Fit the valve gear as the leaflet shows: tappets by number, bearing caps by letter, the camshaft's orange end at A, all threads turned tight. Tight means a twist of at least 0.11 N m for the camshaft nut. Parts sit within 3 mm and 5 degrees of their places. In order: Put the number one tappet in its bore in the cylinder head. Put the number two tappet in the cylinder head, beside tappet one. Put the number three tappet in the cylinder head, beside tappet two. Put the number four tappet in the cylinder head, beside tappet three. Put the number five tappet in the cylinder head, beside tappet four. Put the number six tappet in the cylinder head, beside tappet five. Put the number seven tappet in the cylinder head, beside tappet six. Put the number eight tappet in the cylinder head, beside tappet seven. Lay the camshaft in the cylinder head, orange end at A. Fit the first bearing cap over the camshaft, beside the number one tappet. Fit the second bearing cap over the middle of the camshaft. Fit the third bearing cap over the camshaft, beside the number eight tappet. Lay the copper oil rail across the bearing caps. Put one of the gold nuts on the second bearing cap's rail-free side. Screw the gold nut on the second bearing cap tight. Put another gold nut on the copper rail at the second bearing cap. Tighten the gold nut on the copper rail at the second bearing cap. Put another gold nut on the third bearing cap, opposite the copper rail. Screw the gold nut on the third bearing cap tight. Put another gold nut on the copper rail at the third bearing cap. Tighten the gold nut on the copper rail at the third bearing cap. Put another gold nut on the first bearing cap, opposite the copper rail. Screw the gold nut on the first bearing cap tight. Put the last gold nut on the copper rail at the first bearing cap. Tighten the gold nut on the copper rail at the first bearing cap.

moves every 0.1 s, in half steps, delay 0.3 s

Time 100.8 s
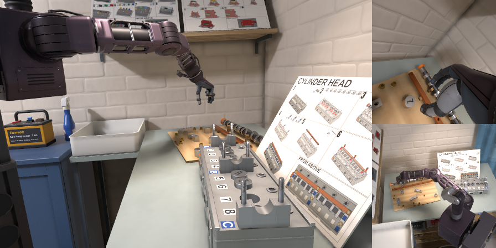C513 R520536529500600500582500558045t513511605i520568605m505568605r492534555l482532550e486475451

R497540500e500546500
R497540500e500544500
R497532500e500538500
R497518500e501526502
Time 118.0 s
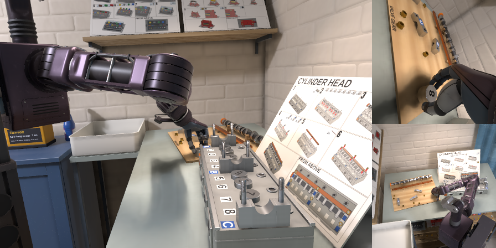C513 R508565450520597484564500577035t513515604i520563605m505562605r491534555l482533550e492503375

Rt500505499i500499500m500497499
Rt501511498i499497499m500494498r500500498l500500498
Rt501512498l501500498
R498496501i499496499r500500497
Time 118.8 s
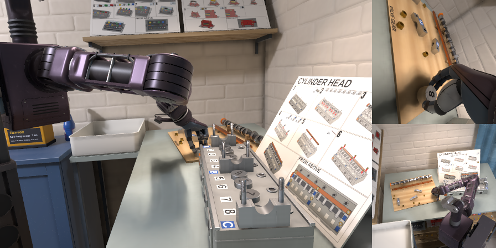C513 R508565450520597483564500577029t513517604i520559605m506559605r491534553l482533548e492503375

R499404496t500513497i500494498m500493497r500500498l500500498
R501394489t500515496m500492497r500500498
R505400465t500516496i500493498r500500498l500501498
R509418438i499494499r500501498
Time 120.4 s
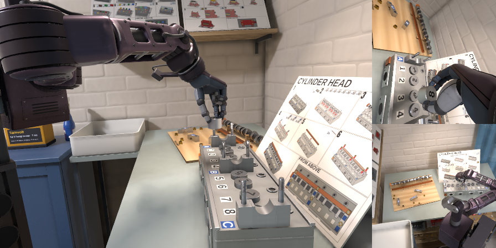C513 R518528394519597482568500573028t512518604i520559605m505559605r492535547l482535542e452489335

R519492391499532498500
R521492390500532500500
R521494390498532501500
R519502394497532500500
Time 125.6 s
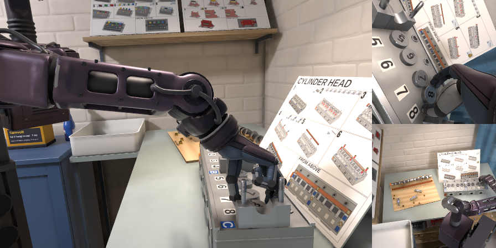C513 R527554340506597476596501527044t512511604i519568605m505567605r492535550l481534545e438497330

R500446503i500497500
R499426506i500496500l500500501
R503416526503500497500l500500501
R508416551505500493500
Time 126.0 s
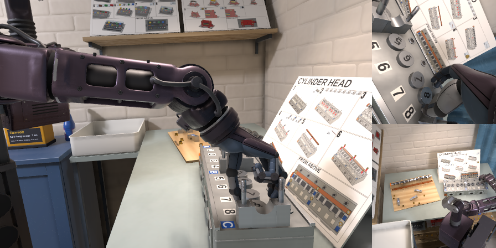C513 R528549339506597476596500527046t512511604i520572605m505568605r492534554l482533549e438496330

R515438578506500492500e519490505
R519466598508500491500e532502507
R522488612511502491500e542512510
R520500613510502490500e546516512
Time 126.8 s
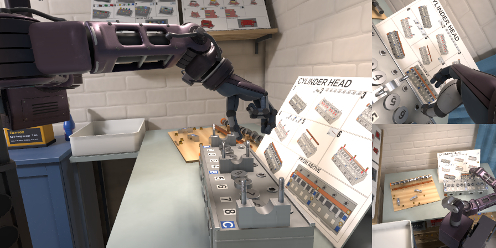C513 R533531368515598485596489525044t512511604i520568605m505568605r492534555l482533550e446491332

R518504614510500490500
R518504614510500490500
R520504616511500488500e575510550
R520504613510502490500e574508559
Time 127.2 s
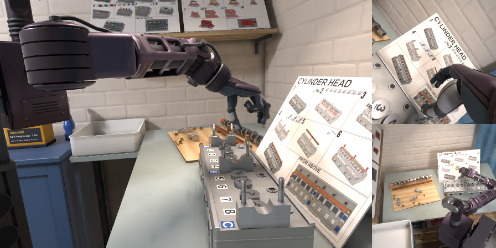C513 R538532391523597492595480524044t512511604i520568605m505568605r492534555l482533550e458493338

R520504613508502491500
R520502613
R520504616503500497500
R521504614
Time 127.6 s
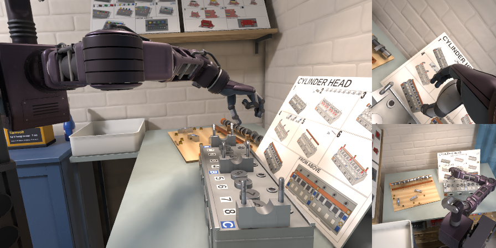C513 R542533415530596498593472521044t512511604i520568605m505568605r492534555l482533550e474495348

R521504614e557500595
R520502613e551496600
R520502613e542496602
R520502613e533500607
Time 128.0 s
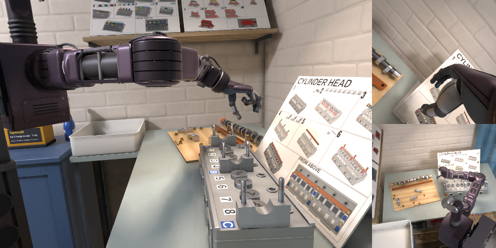C513 R547534438531595500593470521044t512511604i520568605m505568605r492534555l482533550e488495366

R520502613e526500611
R520502613
R519502611
R519502611
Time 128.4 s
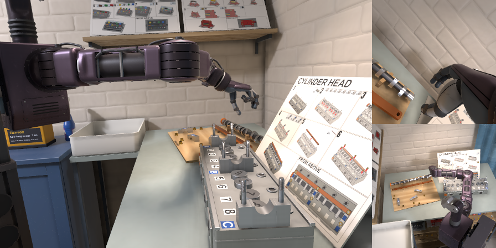C513 R552534462531595500593470521044t512511604i520568605m505568605r492534555l482533550e498495388

R518508607
R517516600
R513532580
R510548556
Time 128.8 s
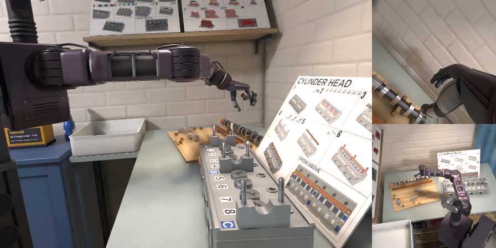C513 R556535485531595500593470521044t512511604i520568605m505568605r492534555l482533550e500496412

R507554533e481524552
R504552517
R501542507
R498532501
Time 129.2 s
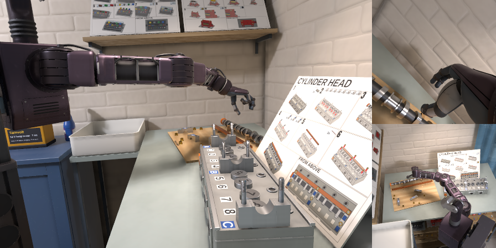C513 R559543500531595500593470521044t512511604i520568605m505568605r492534555l482533550e495500432

R497518500
hold
hold
R499498498
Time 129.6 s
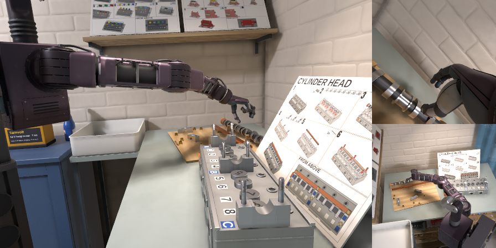C513 R560552502531595500593470521044t512511604i520568605m505568605r492534555l482533550e492504437

hold
R497504500t500497500i500502500m500503500
R496518501502498499500
R496532501
R494536499
R496530501
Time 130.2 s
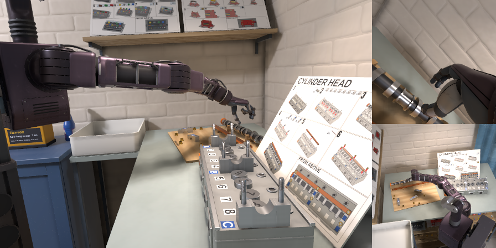C513 R560552502531595500593470521045t512511604i520568605m505568605r492534555l482533550e492505438

R497528500
R497528500499500498500
R497530500
R497526500
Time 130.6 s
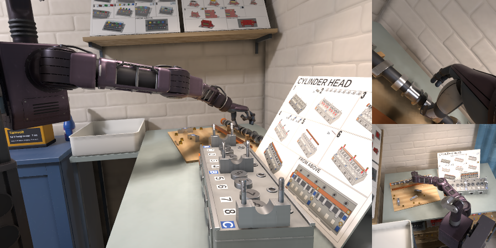C513 R559559502532595501593469521049t512508604i520570605m505571605r492534555l482533550e491509439

R499516498
R496510498
hold
hold
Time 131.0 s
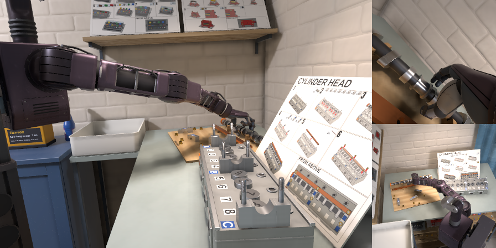C513 R559566502532595500592469522049t512508604i520570605m505571605r492534555l482533550e489512441

hold
Rt501505500i500495500m500495500
hold
Rt501505500i500495500m500495500
Rt500504500i500495500m500495500
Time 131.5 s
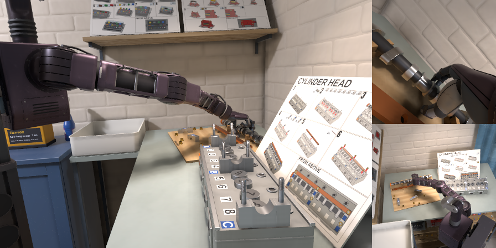C513 R559567502532595500592469522048t512509604i520570605m505571605r492534555l482533550e489513441

Rt500504500i500495500m500495500
Rt500504500i500495500m500495500
Rt500504500i500496500m500500499
R497498500t500503500i500496500m500501499
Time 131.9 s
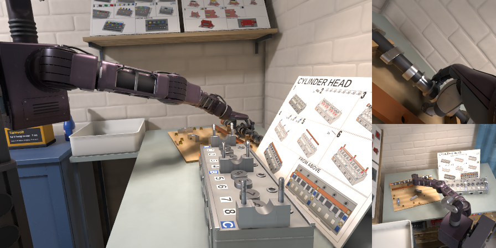C513 R559567502532595500592469522038t513514604i520564605m505565605r492534555l482533550e489513441

Rt500504500i500496500
Ri500496500
Rt500504500i500496500
Rt500499500i500496500
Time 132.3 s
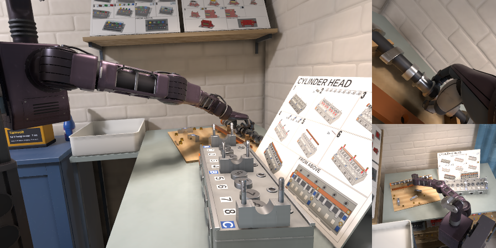C513 R559567502532595500592469522030t513519604i520558605m505564605r492534555l482533550e489513441

Ri500496500
Rt500502500i499500500
Rt501515497i499495498m500494499r500500499l500500499
Rt502521494i498492497m500491498r500500497l500500498
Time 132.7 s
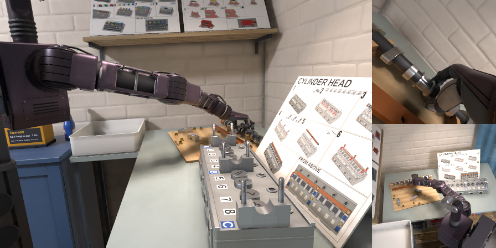C513 R559567502532595500592469522027t513520605i520554605m505565605r492534555l482533550e489513441

Ri499492497m500491498l501500498
Rt502522492i499492498m500489497l501500498
Rt502525490i499491497m500487496r500500498l501501498
Rt503528487i499490496m500487495r500500498l500500498
R497492500503498500500t503529486i499489495m499487495r500500498l500500498
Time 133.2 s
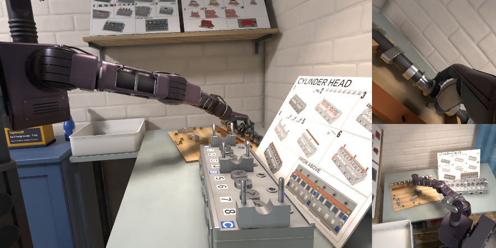C513 R559568502532595500593469522020t513524604i519550604m505563605r492534553l482533548e489513441

R499488498510496502500t503532483i498488494m499487494r500500498l500500498
R499484498515496503500t503531483i498487494r500500498
R497482497517494502500i498488495m500491496r500501498l500501498
R497482497517494502500t502524487i498484493m500488495
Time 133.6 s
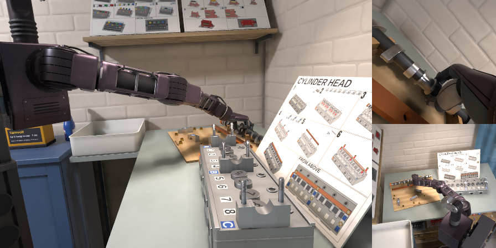C513 R559569502531595501593469522010t514529603i519547603m505556603r492534551l483533546e489514441

R497476497t501526486
R495470497505500503500t501528485i498484493m500488496r499501499l499501499
R485464497504498507500t501531483i497484493
R473460496501498514500t501532481
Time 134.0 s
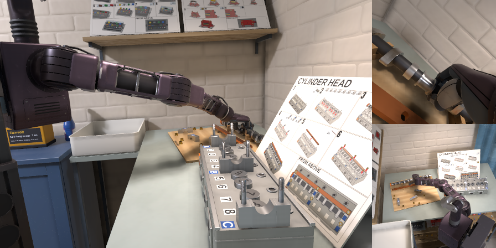C513 R559568502529595511592469522003t515534601i518545603m505553602r492534548l483534543e492514435

R462444492499498521500e518458475
R456444490497498528500
R457448489497498531500t503535478m499489494r500501499
R461458490497498528500i496487493
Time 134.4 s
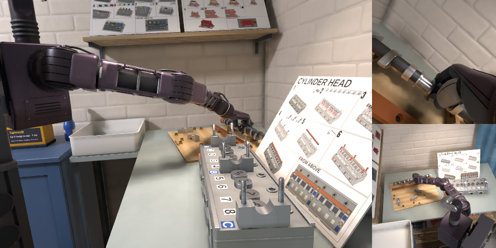C513 R558565502525596511594473521004t517532603i519545604m505552603r492535547l482535542e493511432

R468464493498500523500
R475470495498500517500
hold
Rt503534479i496485491
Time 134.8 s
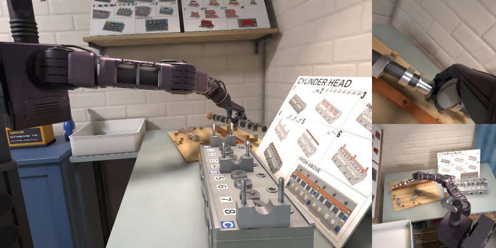C513 R549557500506600507597492523004t515530603i520542603m505551603r492536547l482535543e496504429

R496488498504500502500
hold
R496486498505500503500
hold
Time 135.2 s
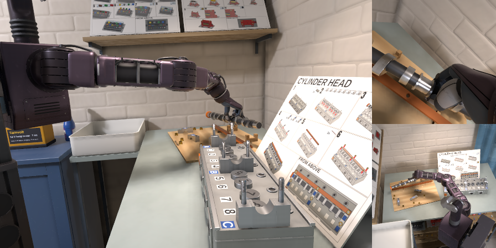C513 R547555499499600505597500523004t515531603i520543604m505551603r492536546l482535542e496502429

R496484498506500501500
R496476498
R495464497t502533480i497484492
R493448495
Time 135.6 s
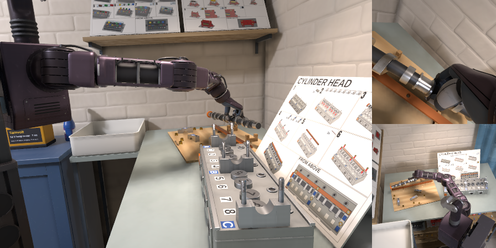C513 R547555499498600506597501523004t515531603i519544603m505551603r492536546l481535542e496503429

R493438488
R491430476
R490430459
R488436435
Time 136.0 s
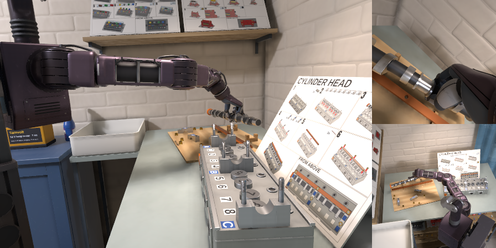C513 R547551499498600506597500523004t515531603i518544604m505551603r492536546l481535542e497501427

R483446413
R480458397t501533480m500489494
R479468393
R480472390
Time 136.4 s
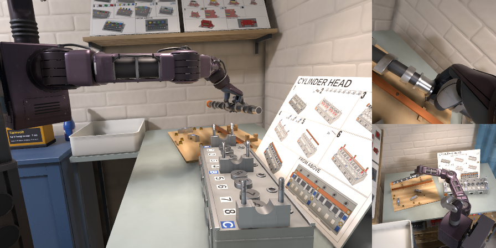C513 R545539491499600507597500523004t515531603i518544604m505551603r492536546l481535542e499496418

R478474391
R478474391
R478474391
R478474388
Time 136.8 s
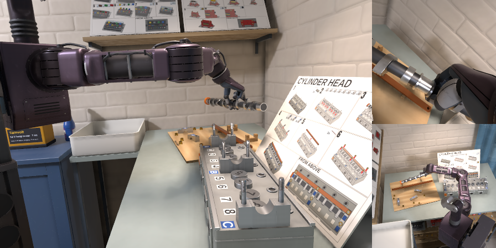C513 R542534470499600507597499523004t514531603i518544604m505551603r492536546l481535542e499495396

R480474390
R480474390503504503500
R480474390503510503500
R480474390504514502500
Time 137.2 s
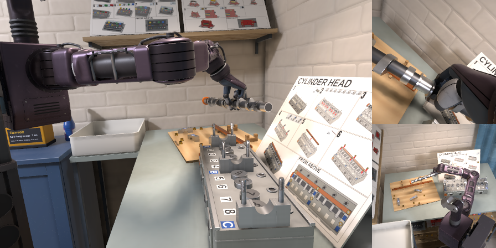C513 R539531447499600507597500523004t514531603i518544604m505551603r492536546l481535542e493494374

R478474391504514502500
R478476391504516502500t501533481e435506430
R478474391504516502500e428496437
R480476397504514502500e428480443
